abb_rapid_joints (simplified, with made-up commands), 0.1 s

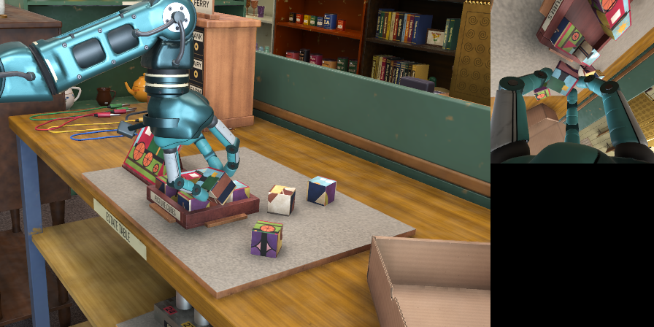R joints -18 -7 117 -6 -113 -15, 401 98 107, 55 23 -80, 67 45 59, 32, tips 0 -44 153, 12 7 152, -12 7 152. Torso joints 772. Base. Camera 241 -718 406, 23 92 -33, 97 -22 4
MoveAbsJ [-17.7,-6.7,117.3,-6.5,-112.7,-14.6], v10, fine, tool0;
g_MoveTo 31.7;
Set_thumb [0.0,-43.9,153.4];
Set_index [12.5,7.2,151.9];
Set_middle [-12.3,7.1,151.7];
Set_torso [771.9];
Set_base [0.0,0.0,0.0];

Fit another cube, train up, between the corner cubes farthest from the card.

MoveAbsJ [-16.7,-6.3,117.3,2.5,-113.0,2.7], v400, fine, tool0;
g_MoveTo 16.7;
Set_thumb [0.0,-38.3,152.5];
Set_index [10.4,6.0,150.7];
Set_middle [-9.7,5.3,150.4];
